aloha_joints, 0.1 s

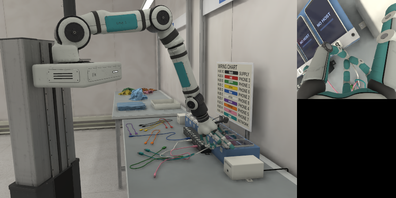R joints -40 73 85 -116 8 -48, 572 390 938, 41 17 -90, -82 -35 -44, 14, tips 0 -14 133, 113 -37 129, 8 13 133, -8 13 133, -112 -37 130. Torso joints 994. Base. Camera 586 -832 1366, -27 95 -16, 96 27 -3
[-0.700, 1.278, 1.486, -2.033, 0.146, -0.836, 0.09, 0.000, -0.014, 0.133, 0.113, -0.037, 0.129, 0.008, 0.013, 0.133, -0.008, 0.013, 0.133, -0.112, -0.037, 0.130, 0.994, 0.000, 0.000, 0.000]

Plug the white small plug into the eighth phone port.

[-0.697, 1.280, 1.472, -1.991, 0.144, -0.879, 0.00, 0.000, -0.014, 0.133, 0.113, -0.036, 0.129, 0.000, 0.008, 0.127, -0.001, 0.009, 0.130, -0.113, -0.037, 0.129, 0.995, 0.000, 0.000, 0.000]
